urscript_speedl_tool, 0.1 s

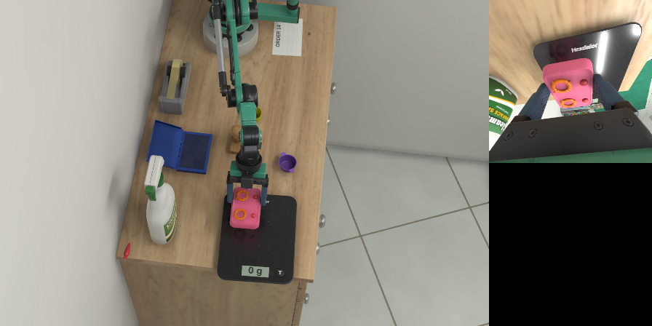R 17 1623 856, -3 94 -33, 100 0 -9, 64. Camera 1698, 1 86 50, 100 -1 0

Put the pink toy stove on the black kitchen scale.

speedl(in_tool([-0.005, 0.001, 0.005, 0.00, -0.04, -0.03]), a=5)
rq_move(54)
